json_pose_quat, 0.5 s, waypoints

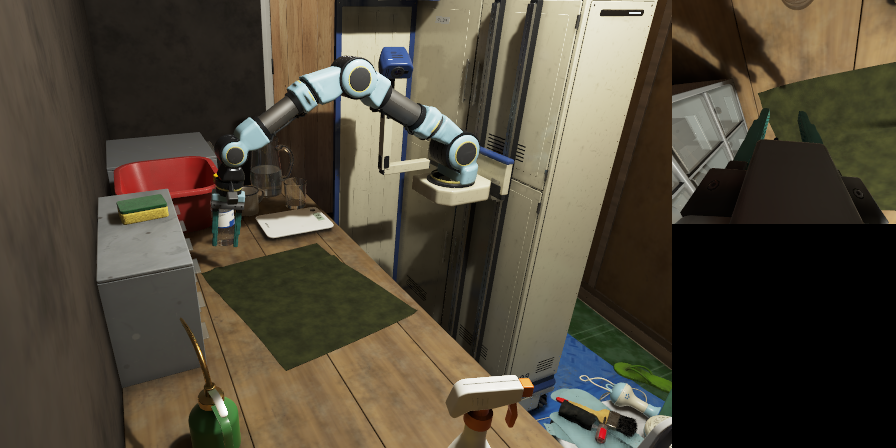R 153 -829 92, 0 -15 -99, 21 97 -15, 42. Camera 1288 -1018 676, -82 37 -43, 40 92 1
{"arm": {"position": [0.153, -0.829, 0.092], "rotation": [0.007, 0.105, 0.992, -0.074], "gripper": 0.042}}

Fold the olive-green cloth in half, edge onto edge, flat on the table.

{"arm": {"position": [0.129, -0.682, 0.087], "rotation": [0.005, -0.199, 0.980, -0.032]}}
